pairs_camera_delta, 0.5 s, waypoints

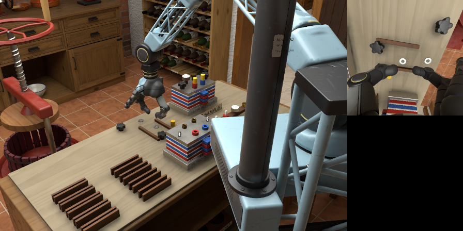R -87 -3 1448, 2 86 51, -76 -32 57, 34, tips 0 -29 158, 30 124 157, 0 27 160, -30 125 157. Base. Camera 810, -1 -86 -51

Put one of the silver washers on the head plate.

position x=+11 y=+49 z=+34 rotation rx=+0.3 ry=+0.2 rz=+0.6 grip=-1 thumb thumb_x=+0 thumb_y=+0 thumb_z=+0 index index_x=+0 index_y=+0 index_z=+0 middle middle_x=+0 middle_y=+0 middle_z=+0 ring ring_x=+0 ring_y=+1 ring_z=+0 | base forward=+0 left=+0 turn_left=+0.0
